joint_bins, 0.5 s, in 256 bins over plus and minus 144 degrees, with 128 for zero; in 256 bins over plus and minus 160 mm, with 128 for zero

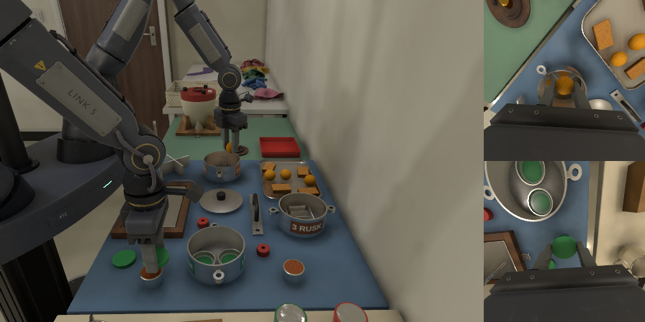R joints -13 44 3 112 -39 36 30, 412 -96 74, 1 -1 -100, 34 -94 1, 49. L joints 10 28 -22 110 -13 34 41, 388 390 92, 0 0 -100, 87 -50 0, 34. Torso joints 492. Base. Camera 704 -469 502, -27 85 -45, 95 31 1

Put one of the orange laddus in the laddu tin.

128 128 128 128 128 128 128 90 128 128 128 129 128 128 128 76 128 128 128 128
